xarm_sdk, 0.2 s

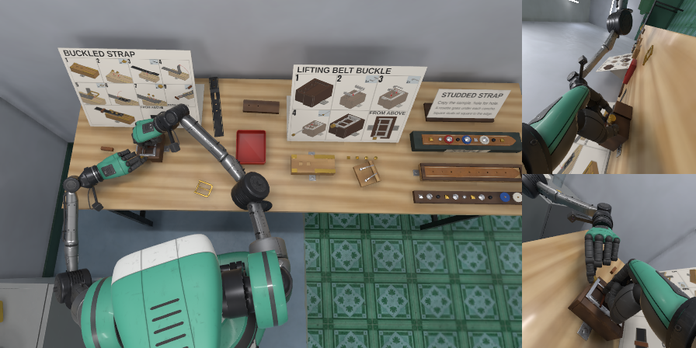R 601 136 65, -1 25 -97, -3 97 25, 0, tips 21 44 80, 17 50 125, 6 43 74, -10 40 66, -22 39 60. L 558 165 51, 53 -55 -65, 14 81 -57, 15, tips 15 -26 124, 15 -68 126, 7 -43 73, -10 -41 64, -22 -39 59. Base. Camera 121 -187 1149, 28 -5 -96, -16 -99 1
right.set_servo_cartesian([601.1, 136.0, 65.0, 165.3, 0.0, -178.3])
right.set_gripper_position(0)
right.move_thumb(20.7, 44.2, 80.1)
right.move_index(16.8, 50.2, 125.2)
right.move_middle(6.1, 43.4, 74.4)
right.move_ring(-9.5, 40.4, 66.4)
right.move_little(-22.2, 38.8, 59.8)
left.set_servo_cartesian([558.1, 165.0, 50.7, -138.8, 30.3, -166.0])
left.set_gripper_position(130)
left.move_thumb(15.0, -25.9, 124.5)
left.move_index(15.4, -67.8, 125.5)
left.move_middle(6.6, -43.2, 72.6)
left.move_ring(-10.0, -40.7, 64.1)
left.move_little(-21.6, -39.0, 58.5)
base.move(0.0, 0.0, 0.0)

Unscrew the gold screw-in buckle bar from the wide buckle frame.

right.set_servo_cartesian([602.2, 135.6, 62.9, 165.4, -0.1, -178.4])
right.move_thumb(20.7, 44.3, 80.0)
right.move_index(15.9, 54.3, 126.1)
right.move_middle(6.1, 43.1, 75.2)
right.move_ring(-9.5, 40.4, 66.3)
right.move_little(-21.7, 38.1, 60.2)
left.set_servo_cartesian([556.5, 162.6, 51.4, -162.2, 36.6, -179.2])
left.set_gripper_position(131)
left.move_thumb(15.2, -26.0, 124.5)
left.move_index(14.8, -67.6, 125.0)
left.move_middle(6.5, -43.3, 73.5)
left.move_ring(-10.1, -41.0, 65.5)
left.move_little(-21.5, -39.1, 59.7)
base.move(-0.1, 0.0, 0.0)
